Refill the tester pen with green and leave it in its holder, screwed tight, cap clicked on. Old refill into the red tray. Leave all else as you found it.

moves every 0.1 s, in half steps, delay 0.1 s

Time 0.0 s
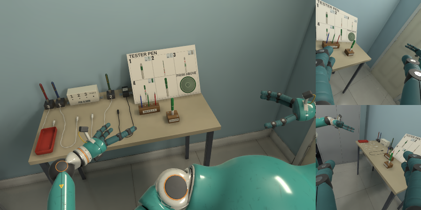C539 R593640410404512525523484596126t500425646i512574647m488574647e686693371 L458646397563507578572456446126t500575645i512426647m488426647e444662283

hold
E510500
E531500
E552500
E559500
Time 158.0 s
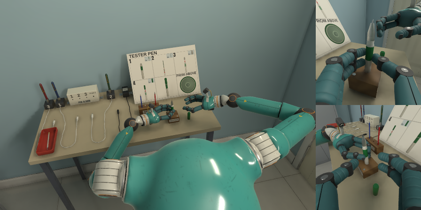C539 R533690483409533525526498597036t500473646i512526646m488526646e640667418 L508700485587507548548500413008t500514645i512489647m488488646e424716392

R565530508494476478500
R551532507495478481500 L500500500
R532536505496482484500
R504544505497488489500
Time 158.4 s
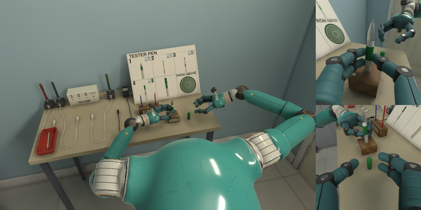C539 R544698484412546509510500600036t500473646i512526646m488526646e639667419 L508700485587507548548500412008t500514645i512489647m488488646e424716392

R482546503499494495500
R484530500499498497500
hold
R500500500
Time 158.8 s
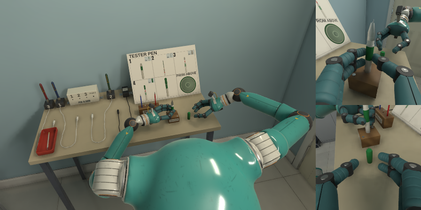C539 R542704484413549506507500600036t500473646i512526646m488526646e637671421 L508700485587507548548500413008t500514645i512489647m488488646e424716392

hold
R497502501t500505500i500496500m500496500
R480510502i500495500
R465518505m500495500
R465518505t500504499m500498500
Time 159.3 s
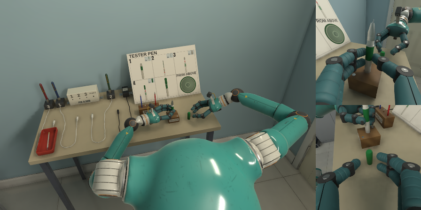C539 R537707485413549506507500600027t500478646i512522646m488522646e634673423 L508700485587507548548500413008t500514645i512489647m488488646e424716392

R473514503t500501500m500498500
R486508501
hold
R500500500
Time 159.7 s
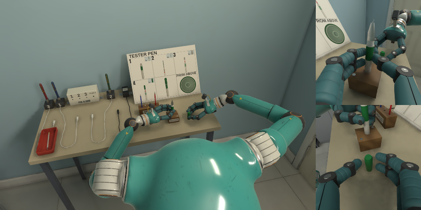C539 R534708486413549506507500600026t500478646i512521646m488521646e632675425 L508700485587507548548500413008t500514645i512489647m488488646e424716392

hold
Rt500504500i500496500m500497500
Rt500505500i500495500m500496500
Rt500505500m500496500
Rt500505500i500495500m500496500
Rt500505500i500495500m500496500
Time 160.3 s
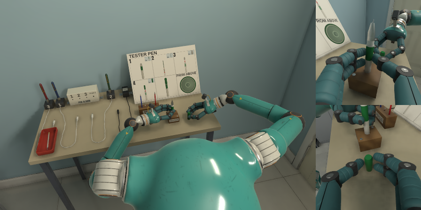C539 R534708486413549506507500600015t500484646i512516646m488517646e632675425 L508700485587507548548500413008t500514645i512489647m488488646e424716392

Rt500505500i500495500m500496500
Rt500501500i500499500m500496500
Rt500502499i500499499m500499500
Rt500505498i500496498m500498499
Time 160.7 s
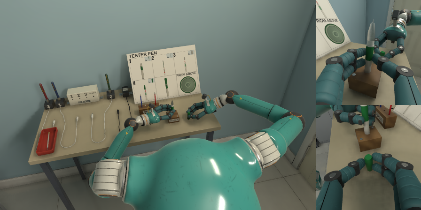C539 R534708486413549506507500600011t500486646i512515647m488514647e632675425 L508700485587507548548500413008t500514645i512489647m488488646e424716392

Rt500507497i500495498m500497498
hold
hold
Rm500497499
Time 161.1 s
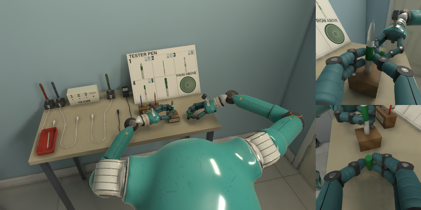C539 R534708486413549506507500600010t500487645i512514646m488514646e632675425 L508700485587507548548500413008t500514645i512489647m488488646e424716392

hold
hold
Li500512495
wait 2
R500496500e501490503
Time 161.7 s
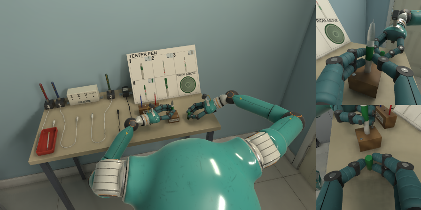C539 R534708486413549506507500600010t500487645i512514646m488514646e632675425 L508700485587507548548500413008t500514645i512489647m488488646e424716392

R497478501
R496454500
R488430500
R483414501
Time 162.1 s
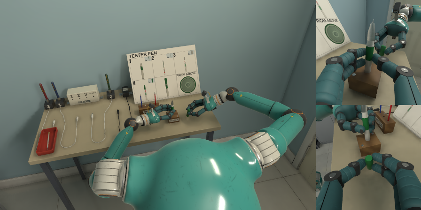C539 R533699486413549506507500600009t500487645i512514646m488514646e633669426 L508700485587507548548500413008t500514645i512489647m488488646e425716392

R477406500
R474404501
R465408500
R458420501e475462530
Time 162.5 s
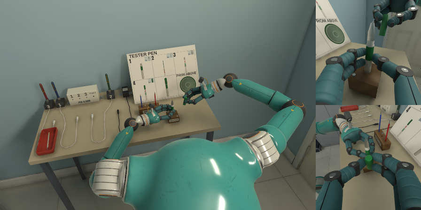C539 R527678486413549506507500600009t500487645i512514646m488514646e630661431 L508700485587507548548500413008t500514645i512489647m488488646e425716392

R451440501
R446458501
R449478500
R455492501
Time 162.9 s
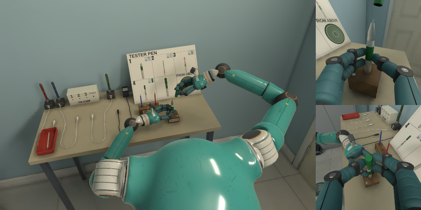C539 R516668486413549506507500600009t500487645i512514646m488514646e623656437 L508700485587507548548500413008t500514645i512489647m488488646e425716392

R474500501
hold
hold
hold
hold
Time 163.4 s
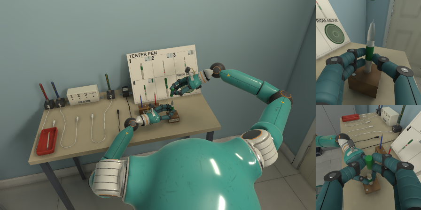C539 R512668486413548506507500600009t500487645i512514646m488514646e621657439 L508700485587507548548500413008t500514645i512489647m488488646e425716392

hold
R501514498499500490500
R500528496497500482500
R499532495496500484500
R499532497498500492500
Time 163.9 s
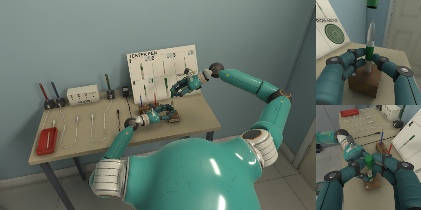C539 R512673485418556505507502600009t500487645i512514646m488514646e620655440 L508700485587507548548500413008t500514645i512489647m488488646e424716392

R501532498
R500530500499500497500
R500530500
R500528500500500500500
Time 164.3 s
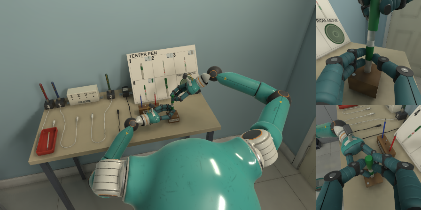C539 R512679485419558504507502600009t500487645i512514646m488514646e620658440 L508700485587507548548500413008t500514645i512489647m488488646e424716392

R500518500
R500506500
hold
hold
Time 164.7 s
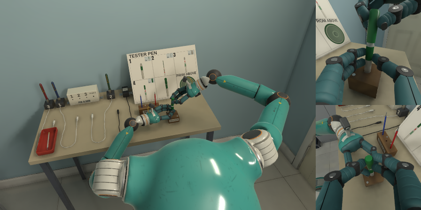C539 R512683485419558504507502600009t500488645i512514646m488513646e620659440 L508700485587507548548500412008t500514645i512489647m488488646e425716392

Rt500502499i500497499m500499499
Rt500499500i500499500m500499500
Rt500498500i500502500m500502500
Rt500498500i500503500m500503500
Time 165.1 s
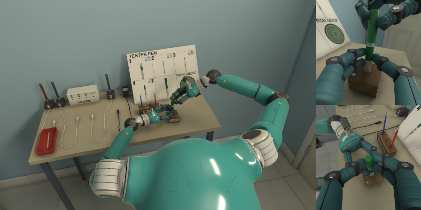C539 R512683485419558504507502600011t500486645i512514647m488514646e620659440 L508700485587507548548500412008t500514645i512489647m488488646e425716392

Rt500497500i500504500m500505500
Rt500496500i500504500m500503500
Rt500495500i500502500m500502500
Ri500501500m500502501
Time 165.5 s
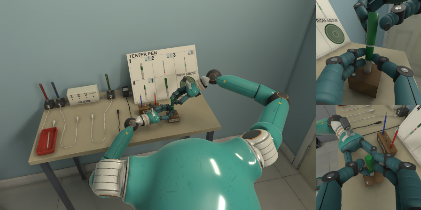C539 R512683485419558504507502600019t500482645i512519647m488518646e620659440 L508700485587507548548500413008t500514645i512489647m488488646e425716392

R500494500500500507500
R500480500502500520500
R501470498503500527500
R503468499501500529500
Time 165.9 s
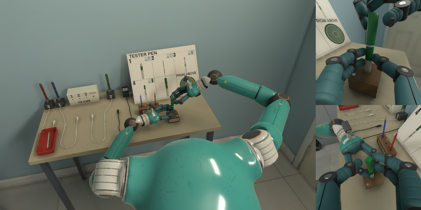C539 R512679485412548505507502600022t500480645i512519647m488519647e622662438 L508700485587507548548500413008t500514645i512489647m488488646e424716392

R501470498503500530500e515526483
R500476493503500530500
R499484486504500528500
R496496475503500527500
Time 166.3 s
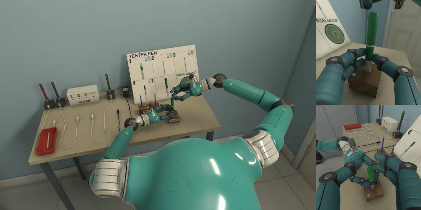C539 R512673484405530506507501600022t500480645i512519647m488519647e625670433 L508700485587507548548500412008t500514645i512489647m488488646e425716392

R497500477501500522500
hold
R499500497501500503500
hold
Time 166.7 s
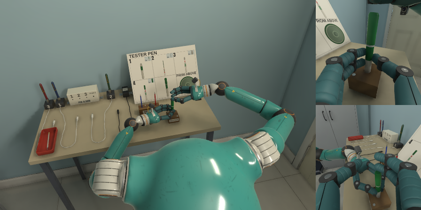C539 R512673481402518506507500600022t500480645i512519647m488519647e626675431 L508700485587507548548500413008t500514645i512489647m488488646e425716392

hold
R500506500499500502500
R502512501
R502514501
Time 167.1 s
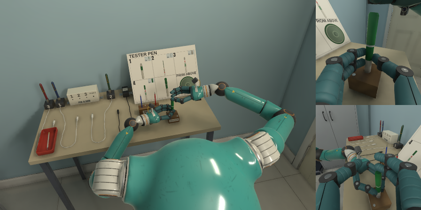C539 R512674481402517507507500600022t500480645i512519647m488519647e626677430 L508700485587507548548500413008t500514645i512489647m488488646e425716392

R500514500
R500514500
R500514500
R500518500
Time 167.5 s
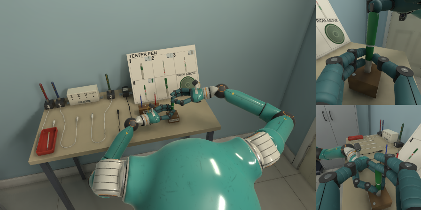C539 R512676481402517507507500600022t500480645i512519647m488519647e626678430 L508700485587507548548500413008t500514645i512489647m488488646e425716392

R500522500
R500526500
R502530501m500502500
hold
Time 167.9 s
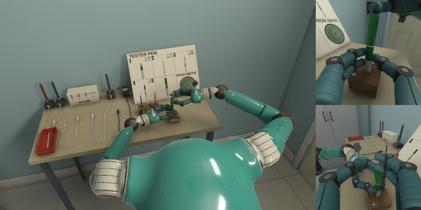C539 R512676481401515507507498600022t500480645i512519647m488518646e625680429 L508700485587507548549500413008t500514645i512489647m488488646e425716392

Rm500502501
Rm500502501
hold
Rm500503501
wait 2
R502530501
R502532501
Rm500503502
hold
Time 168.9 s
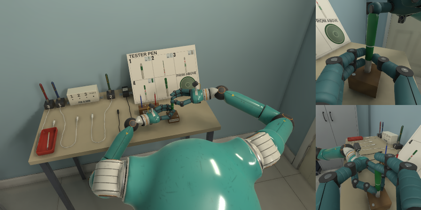C539 R512677481401515507507497600022t500480645i512519647m488519646e625681429 L508700485587507549549501413008t500514645i512489647m488488646e425716392

hold
R502516501m500504501
R502500501
R501490505m500504501
R500482512
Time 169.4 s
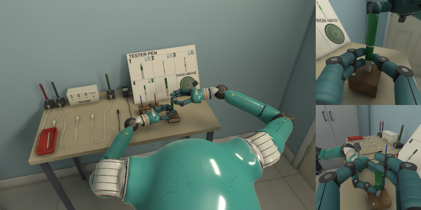C539 R512676481402517507507500600023t500480645i512519647m488521647e625679430 L508700485587507548548500412008t500514645i512489647m488488646e425716392

R499490521m500501500
R499504525m500498499
R499524518m500497499
R500538507
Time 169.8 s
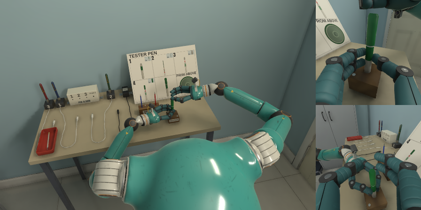C539 R512675485402517506507500600023t500480645i512519647m488521647e623679432 L508700485587507548548500412008t500514645i512489647m488488646e424716392

R502546501
R500544500e498520492
R498528499
R500510500
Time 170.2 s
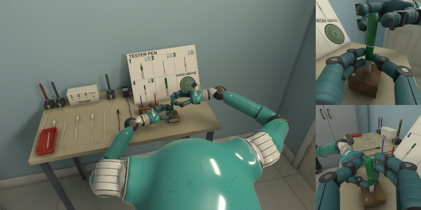C539 R512684486402517506507500600023t500480645i512519647m488520647e622684430 L508700485587507548548500413008t500514645i512489647m488488646e424716392

hold
hold
Rt500504500i500495500m500495500
hold
Rt500504500i500495500m500495500
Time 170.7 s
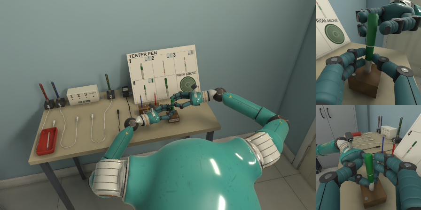C539 R512685486402517507507500600016t500483645i512515647m488516647e622684430 L508700485587507548548500412008t500514645i512489647m488488646e424716392

Rt500504500i500495500m500495500
Rt500504500i500499500m500499500
Rt500504500
Rt500502499i500497499m500496499
Rt500503498i500494498m500494498
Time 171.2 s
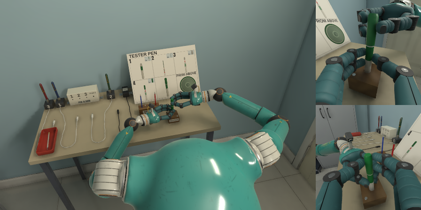C539 R512685486402517507507500600012t500486646i512515647m488516647e622684430 L508700485587507548548500413008t500514645i512489647m488488646e424716392

hold
Rt500504498m500494498
Rt500504499
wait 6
R500498500
R500496500
R500494500
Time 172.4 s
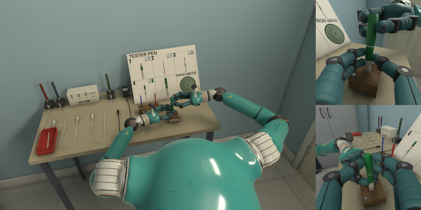C539 R512685486402517507507500600011t500485645i512514647m488514647e622684430 L508700485587507548548500413008t500514645i512489647m488488646e424716392

hold
hold
hold
R500500500t500502499i500498499m500498499 Lt500493497i500506498m500505498
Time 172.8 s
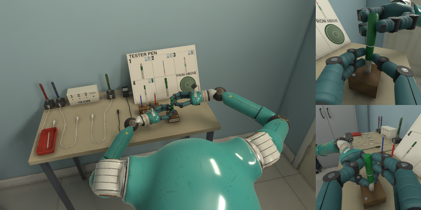C539 R512684486402517506507500600011t500485645i512514647m488514647e622683430 L508700485587507548548500412008t500514645i512489647m488488646e424716392

R500504500t500501500i500500501m500500501 Lt500499500i500501500m500501500
Rt500498500i500502500m500502500 Lt500501500i500498500m500498500
R505502499t500497500i500503500m500503500 L497500498t500503500i500497500m500497500
R532490498500500496500t500496500i500504499m500504499 L476488486498500503500t500504500i500496500m500496500
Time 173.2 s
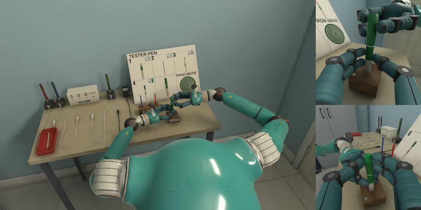C539 R512685486402517507507500600014t500484646i512515647m488516647e622684430 L508700485587507548548500412012t500516646i512487647m488486646e424716392

R558476497499500490500t500492500i500508500m500507500 L455474473496500507500t500508500i500490500m500492500
R568458496499500483500t500485500i500515500m500514500 L451454469492500514500t500515500i500484499m500485500
R566446495498500476500t500481500i500520500m500519500 L456436472489500519500t500520499i500478499m500479500
R560436496499500467500t500485500 L463418476487502525500t500515500
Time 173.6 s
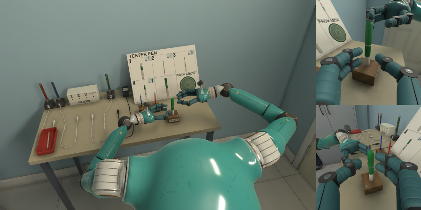C539 R524678485404527507507500600036t500472646i512526647m488526647e631671427 L499693479586516548549500413035t500527646i512475647m488475647e411708391

R557430499499500462500i500509499 L467408478483502529500i500490500
R555428498497500461500 L468406479482502531500t500503500e458400552
R553432497497500466500 L468406479482502531500
R533458499499500478500 L469406477482502531500
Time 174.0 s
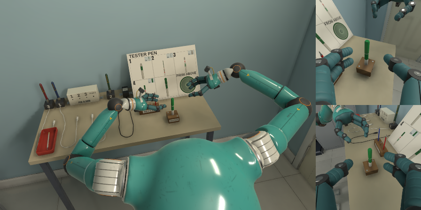C539 R538661484416554506507500600060t500461646i512538646m488538647e635651427 L490671474579543544548500413059t500539646i512462647m488462646e401686402

L470412480484500530500
L481446489490500517500
hold
hold
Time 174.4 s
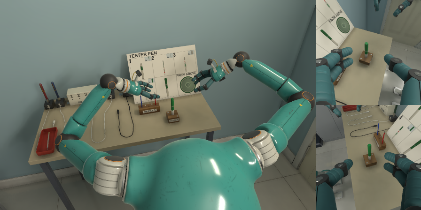C539 R540660484418557506507500600060t500461646i512538646m488538647e634650427 L485659471572557540549500413060t500539646i512462647m488462646e399671407

hold
hold
hold
L502500501
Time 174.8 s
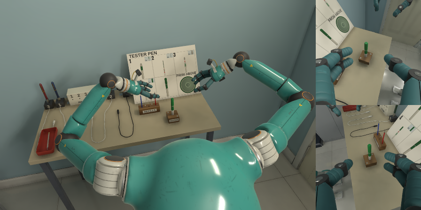C539 R540660484418557506507500600060t500461646i512538646m488538647e634650427 L485659471572557540549500413060t500539646i512462647m488462646e399671407

hold
L502500501
hold
hold
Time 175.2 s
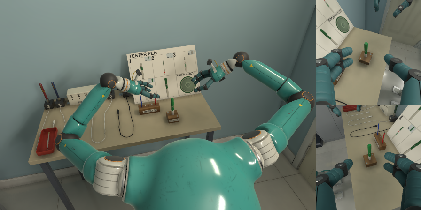C539 R540660484418557506507500600060t500461646i512538646m488538647e634650427 L486659471572557540549500413060t500539646i512462647m488462646e399671408

hold
hold
hold
hold
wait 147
done
